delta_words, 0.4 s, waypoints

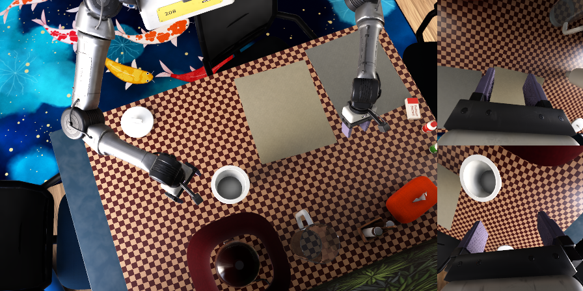R -110 1220 205, 26 96 -9, -55 7 -84, 94. L 456 1230 401, 10 91 -41, -92 -7 -38, 55. Base. Camera 2297, 0 96 27, 100 0 0

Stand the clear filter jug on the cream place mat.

L right 0 B534499461
